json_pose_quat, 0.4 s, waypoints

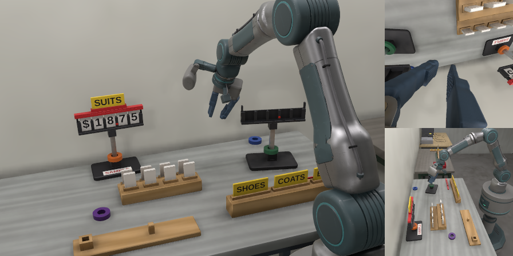R 696 -112 228, 45 -1 -89, 59 76 28, 24. Base. Camera -397 604 747, 79 -46 -40, -52 -86 -4
{"arm": {"position": [0.696, -0.112, 0.228], "rotation": [0.218, 0.341, 0.911, 0.074], "gripper": 0.024}, "base": [0.000, 0.000, 0.000]}

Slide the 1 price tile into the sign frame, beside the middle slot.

{"arm": {"position": [0.709, -0.068, 0.217], "rotation": [0.099, 0.508, 0.843, 0.145]}}
